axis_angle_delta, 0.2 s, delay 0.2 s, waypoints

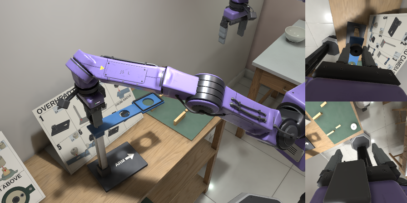R 488 37 385, 0 0 -100, 0 -100 0, 94. L 429 685 329, 0 -1 -100, 100 8 0, 37. Camera -206 884 1024, 60 -40 -70, -55 -83 0

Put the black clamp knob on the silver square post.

right position: 0.0 -0.1 0.0; rotation: 0.07 -0.02 -1.00 0.4
left position: 0.0 0.0 -1.4; rotation: 0.87 -0.50 -0.06 0.1; gripper: 2.7
